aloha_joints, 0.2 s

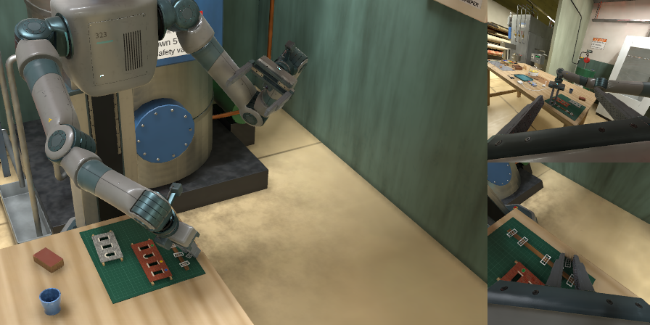R joints 69 11 -46 35 -101 98 -96, 757 -109 17, -22 50 -84, 92 40 0, 21. L joints 21 29 15 125 -81 76 -4, 542 205 282, 41 -91 -7, -83 -40 39, 128. Torso joints 673. Camera 1858 -720 1104, -69 48 -54, 55 83 3
[0.361, 0.512, 0.255, 2.183, -1.416, 1.320, -0.072, 1.00, 1.212, 0.196, -0.804, 0.612, -1.757, 1.705, -1.672, 0.16, 0.673]

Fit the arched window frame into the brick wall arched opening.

[0.361, 0.512, 0.255, 2.182, -1.416, 1.320, -0.072, 1.00, 1.214, 0.194, -0.805, 0.605, -1.758, 1.705, -1.675, 0.09, 0.673]
